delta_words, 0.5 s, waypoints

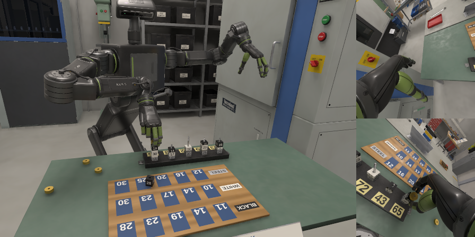R -80 376 768, 0 100 -1, 37 0 -93, 31, tips 15 23 124, 23 70 125, 6 68 124, -10 42 57, -22 41 52. L 354 144 1060, 0 100 0, -71 0 70, 96, tips 15 12 123, 21 -106 124, 4 -106 125, -13 -107 122, -28 -104 102. Base. Camera 480, 1 34 94, 100 -3 0

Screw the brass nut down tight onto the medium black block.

R left 2 near 1 ccw 57 open 4t500498500i500502500m500503500r500499506l501498506 L left 1 near 1 tipaway 0 B501500500
